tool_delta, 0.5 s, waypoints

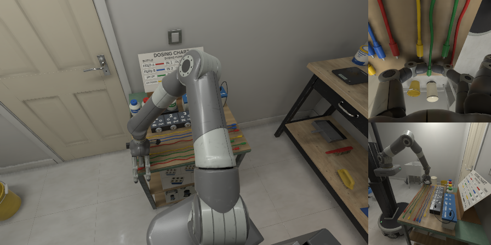R -238 886 470, -14 99 -9, 23 -6 -97, 7, tips 0 -16 158, 30 125 157, 0 14 160, -30 125 157. Base. Head -28 50. Camera 1666, 0 77 64, 100 0 0

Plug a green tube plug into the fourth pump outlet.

R501500500500500500493t500509496i500497503m500485493r500495504
